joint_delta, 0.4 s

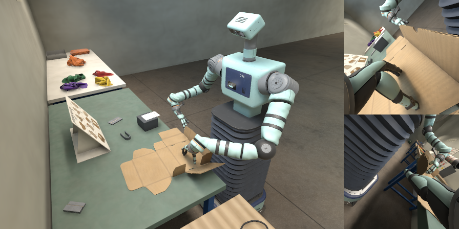R joints -12 38 3 107 107 -97 -51, 272 -312 770, 0 6 -100, 14 99 6, 26, tips 47 87 63, 22 121 81, 3 129 86. L joints 39 28 -47 87 90 -73 -23, 428 33 795, -2 -2 -100, -6 100 -2, 77, tips 13 6 104, 18 -86 105, 4 -83 106. Torso joints 283. Base. Camera 908 751 1576, -41 -77 -50, -87 49 -4

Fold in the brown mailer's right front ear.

R500500501499500500499499t500500501i500501499m500500500 L543500480440681387476501t500500501i500500500m499498500
